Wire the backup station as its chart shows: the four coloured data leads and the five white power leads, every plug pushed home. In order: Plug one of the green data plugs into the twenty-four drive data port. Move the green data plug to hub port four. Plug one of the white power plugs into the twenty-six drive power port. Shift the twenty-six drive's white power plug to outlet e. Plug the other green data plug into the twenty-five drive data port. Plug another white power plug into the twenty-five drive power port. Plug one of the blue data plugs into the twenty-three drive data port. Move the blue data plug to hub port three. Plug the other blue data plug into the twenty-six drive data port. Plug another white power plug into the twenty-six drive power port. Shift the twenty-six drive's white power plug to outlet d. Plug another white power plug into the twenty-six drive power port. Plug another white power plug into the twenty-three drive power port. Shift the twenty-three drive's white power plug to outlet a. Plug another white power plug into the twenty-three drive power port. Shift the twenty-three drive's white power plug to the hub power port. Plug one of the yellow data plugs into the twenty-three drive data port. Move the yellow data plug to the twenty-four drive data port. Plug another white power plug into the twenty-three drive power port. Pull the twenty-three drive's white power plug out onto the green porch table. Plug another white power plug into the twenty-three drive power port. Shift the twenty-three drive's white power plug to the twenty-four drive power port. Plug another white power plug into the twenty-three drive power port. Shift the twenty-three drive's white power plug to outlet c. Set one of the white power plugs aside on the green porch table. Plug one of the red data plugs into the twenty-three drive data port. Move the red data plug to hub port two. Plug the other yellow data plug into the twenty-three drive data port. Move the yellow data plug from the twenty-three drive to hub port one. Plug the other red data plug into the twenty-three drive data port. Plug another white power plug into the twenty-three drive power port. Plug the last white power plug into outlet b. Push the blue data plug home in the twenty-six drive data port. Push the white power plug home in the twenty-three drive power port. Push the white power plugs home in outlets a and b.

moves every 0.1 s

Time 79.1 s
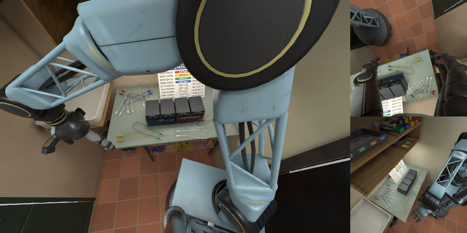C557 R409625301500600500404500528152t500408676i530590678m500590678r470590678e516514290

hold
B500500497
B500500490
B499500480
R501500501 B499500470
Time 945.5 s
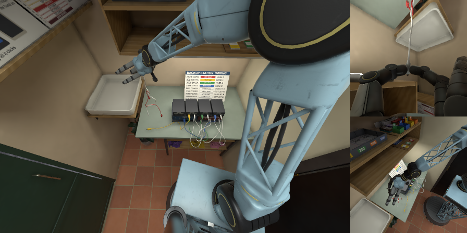C557 R446614412453567558422500437003t500485659i530621661m500511661r470626655e539509295

hold
hold
hold
hold
hold
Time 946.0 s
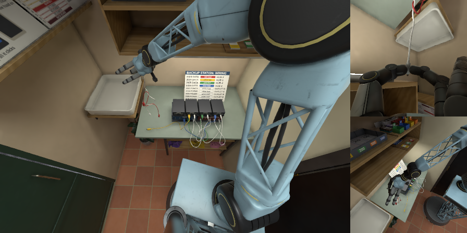C557 R446615412453567558422500437003t500485659i530621661m500511661r470626655e540509295

hold
hold
hold
hold
hold
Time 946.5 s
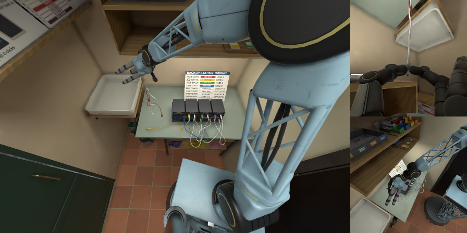C557 R446615412453567558422500437003t500485659i530621661m500511661r470626655e540509295

hold
hold
R505544500
R509573499
R508527501
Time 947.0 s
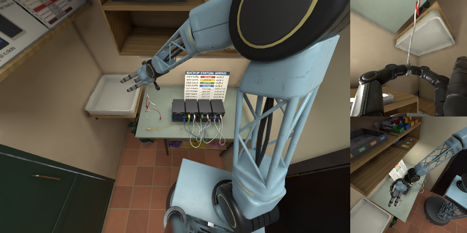C557 R448633411453567557422500437003t500485659i530621661m500511661r470626655e537513300

R503443501
R504409496
R504481495
R500566503
R495588505
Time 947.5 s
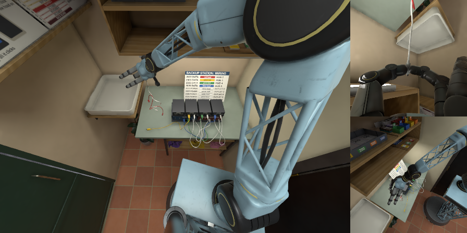C557 R448628412453568557422500437003t500485659i530621661m500511661r470626655e540511297

R498509500
R504426495e521482470
R507419495e522482468
R505500498e499501502
R496580504
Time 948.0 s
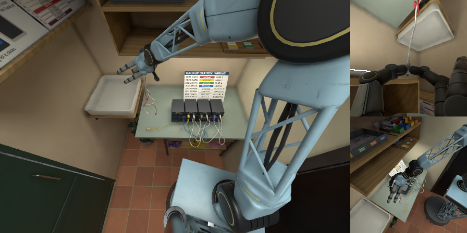C556 R448618412453567557423500437003t500485659i530621661m500511661r470626655e541509295

R493576503
R501491499
R506414495e525481466
R508433495e518486475
R504518499e493505510
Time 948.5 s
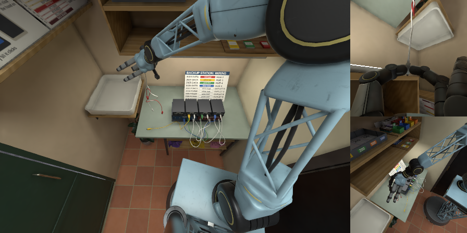C556 R448610412453566558422500437003t500485659i530621661m500511661r470626655e541508294

R494592505e473522540
R492564503
R502473498
R507405494
R510448495
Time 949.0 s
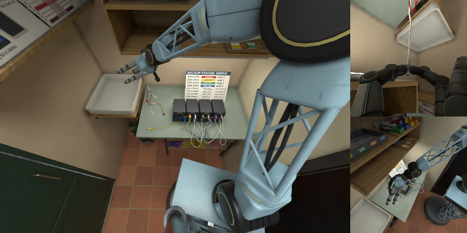C557 R450609412453566559422500437003t500485659i530621661m500511661r470626655e543508294

R505536501
R492599505
R490550503
R502458497
R510404493
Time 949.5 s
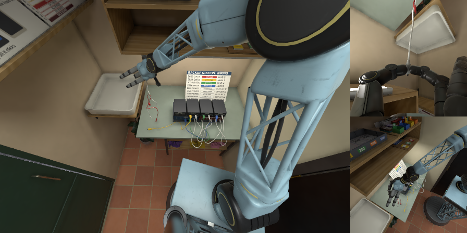C557 R450624411453567558422500437003t500485659i530621661m500511661r470626655e545510295

R514465494
R509552501
R493597505
R483536504
R495454497
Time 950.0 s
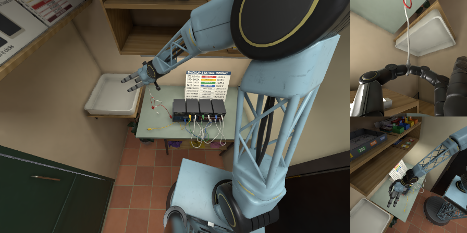C557 R450627411453567558422500437003t500485659i530621661m500511661r470626655e543513299

R512431493
R520467494
hold
hold
hold
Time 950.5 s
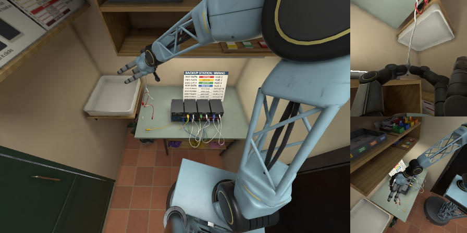C557 R448614412452566558423499437003t500485659i530621661m500511661r470626655e542509295

hold
hold
hold
hold
hold
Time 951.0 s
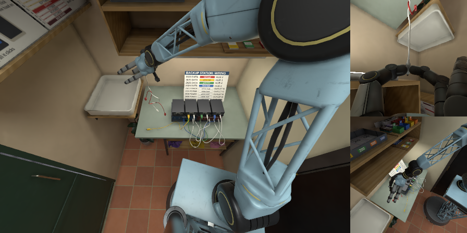C557 R448614412453567558423500437003t500485659i530621661m500511661r470626655e541509295

hold
hold
hold
hold
hold
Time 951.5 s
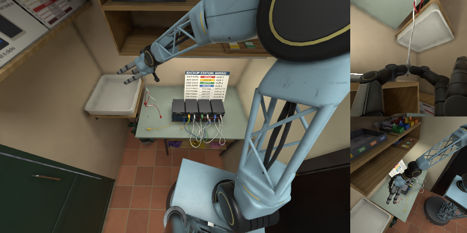C557 R448615412453567558422500437003t500485659i530621661m500511661r470626655e543509295

hold
hold
hold
hold
hold
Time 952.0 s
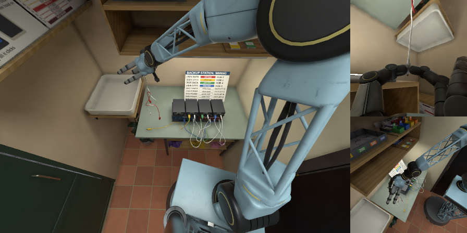C557 R448615412453567558422500437003t500485659i530621661m500511661r470626655e543509295

hold
hold
hold
hold
hold
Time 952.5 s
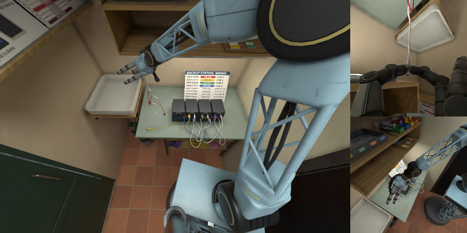C557 R448615412453567558422500437003t500485659i530621661m500511661r470626655e542509295

hold
hold
hold
hold
hold
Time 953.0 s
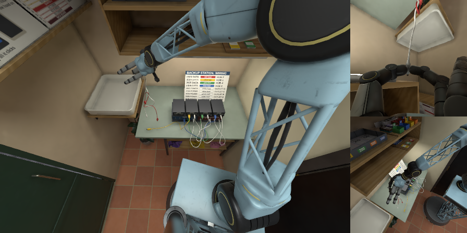C557 R448615412453567558422500437003t500485659i530621661m500511661r470626655e542509295

hold
hold
hold
hold
hold
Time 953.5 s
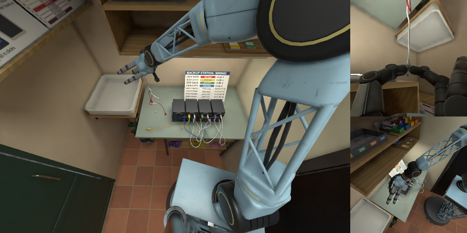C557 R448615412453567558422500437003t500485659i530621661m500511661r470626655e542509295

hold
hold
hold
hold
hold
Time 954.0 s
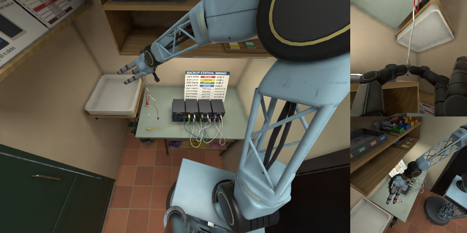C557 R448615412453567558422500437003t500485659i530621661m500511661r470626655e542509295

hold
hold
hold
R498505498
R496511497
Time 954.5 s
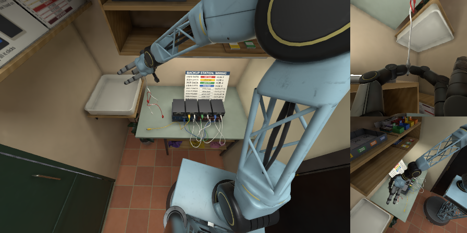C557 R448616411453567558422500437003t500485659i530621661m500511661r470626655e542509295

R492517495499499499500
R490520494
R490523495
R490527495500500499500
R491529498500499499500
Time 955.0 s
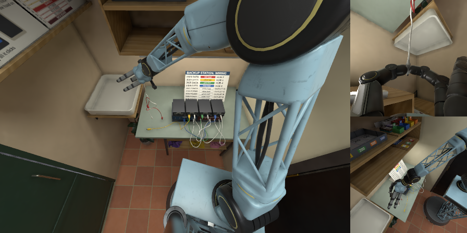C557 R443628409453568556423500436003t500485659i530621661m500511661r470626655e535512298

R493529502
R497529506
R498529508500500499500
R498529510500499499500
R500528512
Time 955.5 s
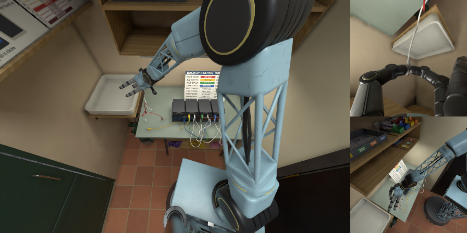C557 R441643413453569556424501435003t500485659i530621661m500511661r470626655e527518307

R502528514
R502528514499500500500
R501527515499500499500
R503526516
R503526515
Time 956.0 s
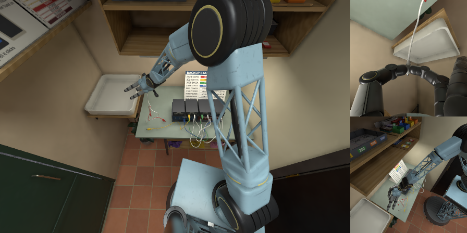C557 R442657421454570555424501435003t500485659i530621661m500511661r470626655e524526318

R503525516500501500500
R503525517499501499500e497518521
R503525517499501499500
R504525518499502499500
R503524517499502500500
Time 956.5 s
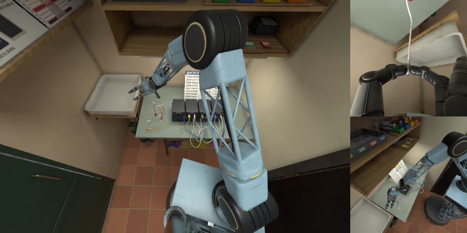C557 R443670430456571555423501437003t500485659i530621661m500511661r470626655e521536329

R503524517499502499500
R505524519499502499500
R504524518498502499500
R503524518498503499500
R502524519499503499500
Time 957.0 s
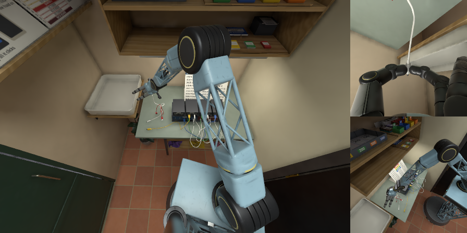C557 R444683439460574554420500440003t500485659i530621661m500511661r470626655e518546338

R502524518499503499500
R504524519498504499500
R504523519498504499500
R503523519498504499500
R503524519498504499500
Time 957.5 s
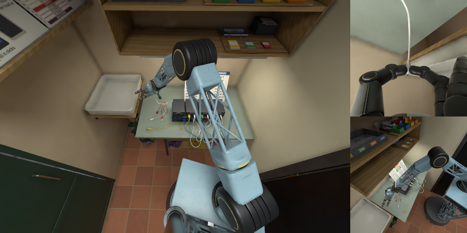C557 R446696450464577554417500445003t500485659i530621661m500511661r470626655e514558345

R504524519497504499500
R504523519497504499500
R503523519497505498500
R503523519498505498500
R502523519498505498500
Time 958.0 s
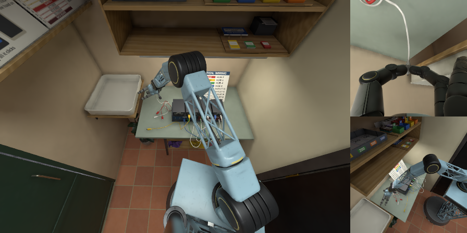C557 R448708460471580552412499452003t500485659i530621661m500511661r470626655e510572351

R505523520497506498500
R504523519497506498500
R504522519497506499500
R503522517497505499500
R505520517497505498500
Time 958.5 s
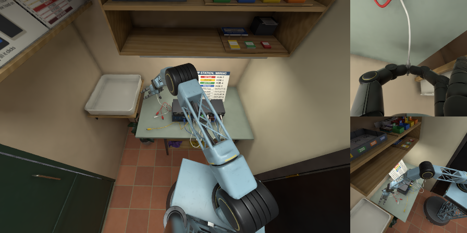C557 R450720469478584549408499461003t500485659i530621661m500511661r470626655e505587355

R503518515497505498500
R502515513498505499500
R503512510498504499500
R503508508499503499500e494516501
R501504504e495509500
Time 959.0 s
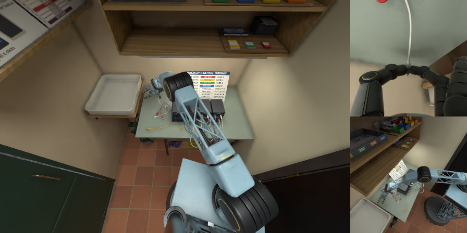C557 R451726475483587547406500467003t500485659i530621661m500511661r470626655e503599357

Re497503500
hold
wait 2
R500500500
hold
hold
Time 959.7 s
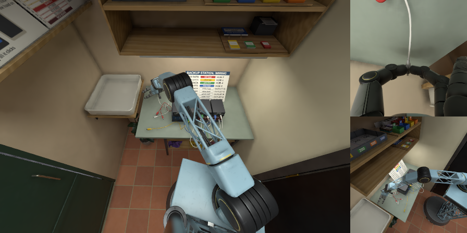C557 R451727475483587547406500467003t500485659i530621661m500511661r470626655e502600357

R499500493500497498500
R499499486499494496500
R500496478498489492500
R503493474498485487500
R502495471495481483500
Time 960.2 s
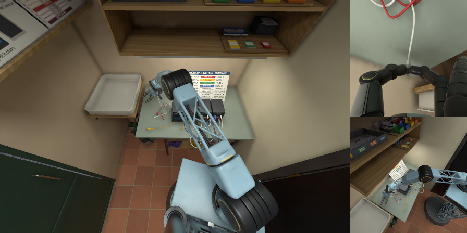C557 R451726467486589544412509454003t500485659i530621661m500511661r470626655e501594355

R497497471493479480500e487494491
R489506476489481481500e485515496
R480514480486486484500e484536500
R479518486484493490500
R481519490484498496500
